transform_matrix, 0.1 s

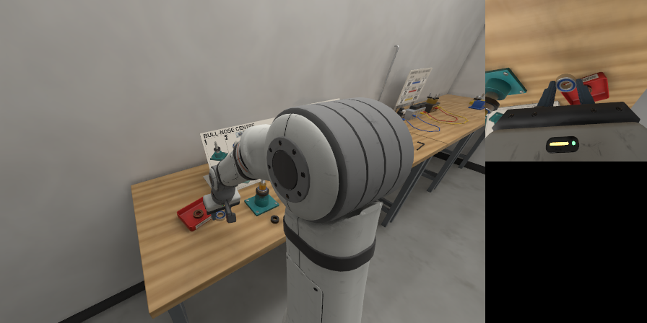R 499 92 85, 30 7 -95, -21 98 0, 40. Camera 11 129 608, 82 -20 -53, -24 -97 0
matrix: -0.931 -0.211 0.298 0.499 -0.200 0.978 0.067 0.092 -0.306 0.002 -0.952 0.085; gripper: 0.040

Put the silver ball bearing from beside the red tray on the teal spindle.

matrix: -0.937 -0.176 0.300 0.506 -0.167 0.984 0.056 0.080 -0.306 0.002 -0.952 0.092; gripper: 0.031
